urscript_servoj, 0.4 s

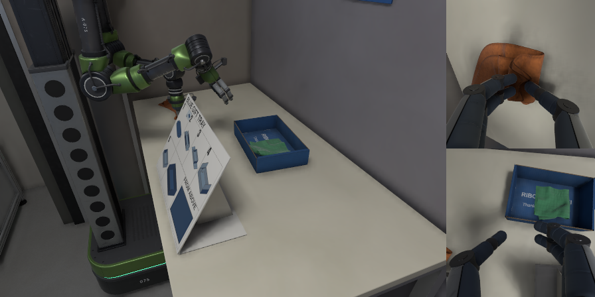R joints 15 -12 123 44 -99 66, 462 -224 201, 50 0 -87, 16 -98 9, 42, tips 0 -30 145, 12 29 147, -12 29 146. L joints -44 -8 96 7 -85 110, 338 50 33, 22 49 -84, -34 -77 -54, 12, tips 0 15 145, 12 -14 146, -12 -14 146. Torso joints 747. Base. Camera 156 -1223 625, 24 81 -53, 95 -30 -4
servoj([0.2542, -0.2137, 2.1498, 0.7659, -1.7236, 1.1561]) # right
rq_move(170) # right
set_thumb([0.000, -0.030, 0.145]) # right
set_index([0.012, 0.029, 0.147]) # right
set_middle([-0.012, 0.029, 0.146]) # right
servoj([-0.7716, -0.1470, 1.6734, 0.1207, -1.4752, 1.9171]) # left
rq_move(230) # left
set_thumb([0.000, 0.015, 0.145]) # left
set_index([0.012, -0.014, 0.146]) # left
set_middle([-0.012, -0.014, 0.146]) # left
set_torso([0.747])
set_base([0.000, 0.000, 0.0000])

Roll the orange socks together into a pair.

rq_move(168) # right
set_thumb([0.000, -0.031, 0.146]) # right
set_middle([-0.012, 0.030, 0.147]) # right
servoj([-0.7297, -0.1622, 1.6876, 0.2041, -1.4493, 1.8670]) # left
rq_move(245) # left
set_thumb([0.000, 0.010, 0.144]) # left
set_index([0.012, -0.011, 0.145]) # left
set_middle([-0.012, -0.009, 0.145]) # left
set_base([0.000, 0.000, 0.0001])
